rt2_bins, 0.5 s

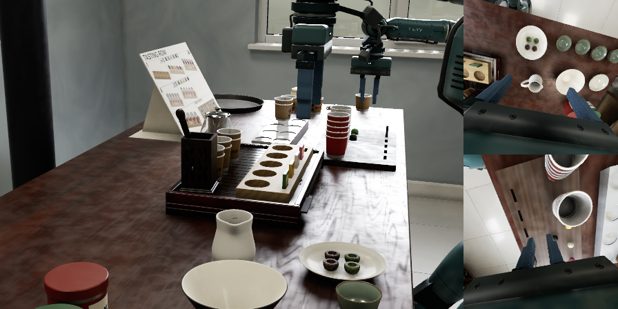R 321 -470 161, 0 0 -100, 100 0 0, 24. L 381 387 301, 0 0 -100, 0 100 0, 110. Base. Camera 264 1299 476, 24 -93 -27, -97 -26 2

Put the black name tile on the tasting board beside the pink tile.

0 94 43 102 128 128 128 200 128 128 128 128 128 128 0 128 128 128
